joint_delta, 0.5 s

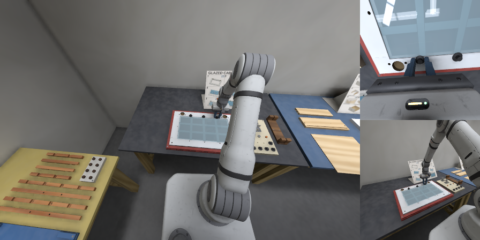R joints 12 44 99 0 37 -8, 606 -114 46, 0 0 -100, 6 100 0, 24. Torso joints 513. Base. Camera 0 152 738, 63 2 -78, 3 -100 0

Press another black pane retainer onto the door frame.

R550457535500509456503 B500500500
